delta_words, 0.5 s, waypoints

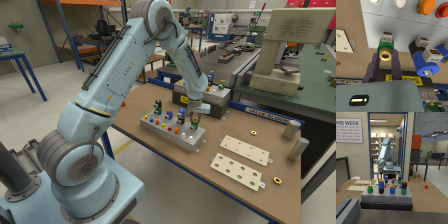R 125 454 628, 0 100 0, -97 0 26, 27. Base. Camera 572, 0 55 84, 100 0 0

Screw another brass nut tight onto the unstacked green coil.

R right 11 down 2 away 8 cw 63 close 27 B500500500
